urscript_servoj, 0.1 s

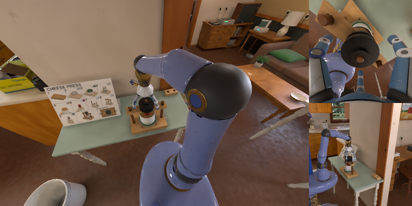R joints -1 6 19 109 -3 65 93, 419 123 236, 1 -1 -100, 31 -95 1, 140, tips 0 -78 147, 67 39 146, -67 39 147. Torso joints 457. Base. Camera 16 139 717, 63 -10 -77, -16 -99 0
servoj([-0.0243, 0.1011, 0.3323, 1.9036, -0.0454, 1.1358, 1.6299])
rq_move(4)
set_thumb([0.000, -0.078, 0.147])
set_index([0.067, 0.039, 0.146])
set_middle([-0.067, 0.039, 0.147])
set_torso([0.457])
set_base([0.000, 0.000, 0.0000])

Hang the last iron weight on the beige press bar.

servoj([-0.0243, 0.0993, 0.3322, 1.8995, -0.0446, 1.1415, 1.6293])
set_thumb([0.000, -0.077, 0.147])
set_middle([-0.067, 0.039, 0.146])
